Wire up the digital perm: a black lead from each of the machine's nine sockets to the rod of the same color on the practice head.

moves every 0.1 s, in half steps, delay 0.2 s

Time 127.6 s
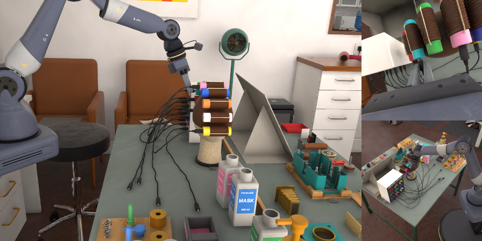C518 R511569556537593503510499401012e416482526

R523498502
R524500500
hold
hold
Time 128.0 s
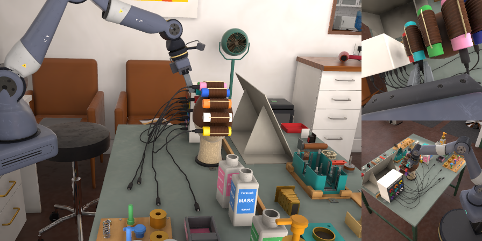C518 R512569556536593503510499401012e418483526

R511498499
R501498499501500493510
R499498499503500494507
hold
hold
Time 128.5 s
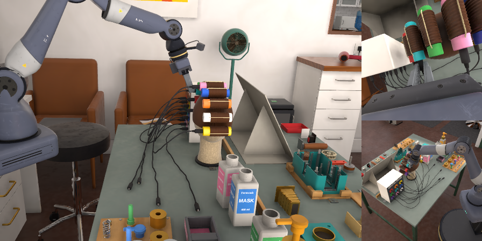C518 R512569556538592504511499401017e417482526

R496496499499502499500
R490480499
R481464497500502500500
R461466492500512500500
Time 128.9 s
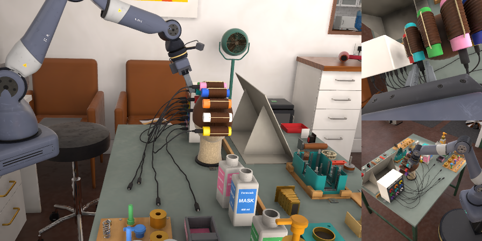C518 R512568556539592503510500400019e415481525

R443476483500524500500
R434480459500530500500
R436478431500532500500
R447482409500532500500
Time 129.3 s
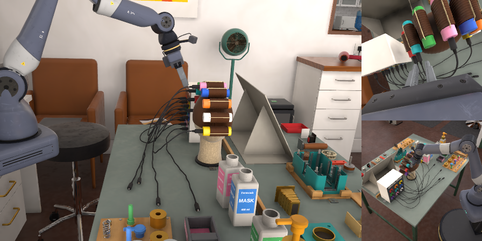C518 R503562553539592499498500400019e405475523

R461488397500532500500
R472498394499532501500
R481508396499532501500
R495530404500530500500
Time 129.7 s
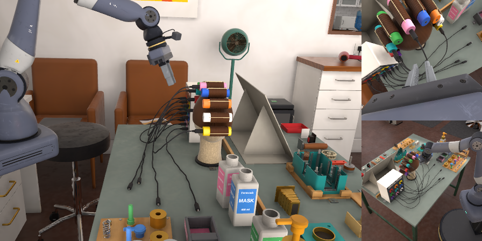C518 R492559530538592489471500404019e396470515

R508552410500530500500
R516566414497532500500
R520568418497532500500
R520570418500532500500
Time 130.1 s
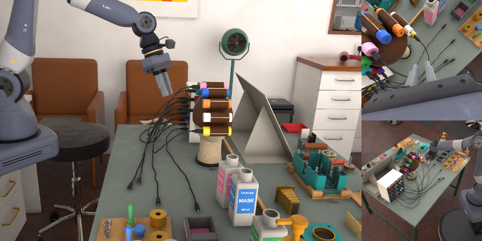C518 R492567513534592482453500412019e401472512

R520568418500530500500
R520568418499530499500
R519568420499530499500
R519568420499532499500
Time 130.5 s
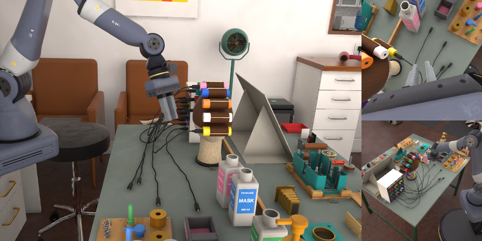C518 R498584493528592473431499427019e414478507

R520568418499532499500
R520568421499530499500
R520568421500530500500
R521568420500532500500
